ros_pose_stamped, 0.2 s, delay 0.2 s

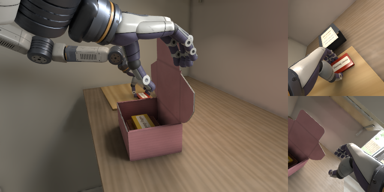R 662 -277 1089, 45 15 -88, 83 28 47, 60, tips 15 9 124, 21 84 126, 4 84 125, -12 85 122, -27 87 109. L 744 314 846, 2 0 -100, -100 -7 -2, 49, tips 15 -13 124, 21 -77 126, 4 -77 125, -13 -76 122, -28 -73 109. Base. Camera 538 -648 1181, 21 92 -33, 97 -23 -4
right_pose: {position: {x: 0.6617, y: -0.2767, z: 1.0890}, orientation: {x: 0.565, y: 0.788, z: 0.198, w: 0.143}}
right_gripper: {position: 0.0597}
right_thumb: {thumb_x: 0.0147, thumb_y: 0.0092, thumb_z: 0.1243}
right_index: {index_x: 0.0208, index_y: 0.0838, index_z: 0.1256}
right_middle: {middle_x: 0.0041, middle_y: 0.0841, middle_z: 0.1254}
right_ring: {ring_x: -0.0122, ring_y: 0.0848, ring_z: 0.1219}
right_little: {little_x: -0.0275, little_y: 0.0866, little_z: 0.1090}
left_pose: {position: {x: 0.7440, y: 0.3138, z: 0.8458}, orientation: {x: -0.732, y: 0.681, z: -0.007, w: 0.006}}
left_gripper: {position: 0.0492}
left_thumb: {thumb_x: 0.0153, thumb_y: -0.0130, thumb_z: 0.1243}
left_index: {index_x: 0.0209, index_y: -0.0771, index_z: 0.1256}
left_middle: {middle_x: 0.0040, middle_y: -0.0772, middle_z: 0.1249}
left_ring: {ring_x: -0.0126, ring_y: -0.0764, ring_z: 0.1219}
left_little: {little_x: -0.0279, little_y: -0.0735, little_z: 0.1093}
base: {forward: 0.0000, left: 0.0000, turn_left: 0.000}

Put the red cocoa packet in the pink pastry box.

right_pose: {position: {x: 0.6619, y: -0.2766, z: 1.0889}, orientation: {x: 0.565, y: 0.788, z: 0.198, w: 0.143}}
right_thumb: {thumb_x: 0.0148, thumb_y: 0.0093, thumb_z: 0.1243}
right_index: {index_x: 0.0207, index_y: 0.0839, index_z: 0.1257}
right_middle: {middle_x: 0.0042, middle_y: 0.0843, middle_z: 0.1255}
right_ring: {ring_x: -0.0122, ring_y: 0.0843, ring_z: 0.1219}
right_little: {little_x: -0.0276, little_y: 0.0868, little_z: 0.1089}
left_pose: {position: {x: 0.7235, y: 0.3125, z: 0.8791}, orientation: {x: -0.732, y: 0.681, z: -0.008, w: 0.007}}
left_gripper: {position: 0.0345}
left_thumb: {thumb_x: 0.0151, thumb_y: -0.0189, thumb_z: 0.1245}
left_index: {index_x: 0.0209, index_y: -0.0731, index_z: 0.1246}
left_middle: {middle_x: 0.0040, middle_y: -0.0757, middle_z: 0.1247}
left_ring: {ring_x: -0.0125, ring_y: -0.0753, ring_z: 0.1217}
left_little: {little_x: -0.0278, little_y: -0.0740, little_z: 0.1093}
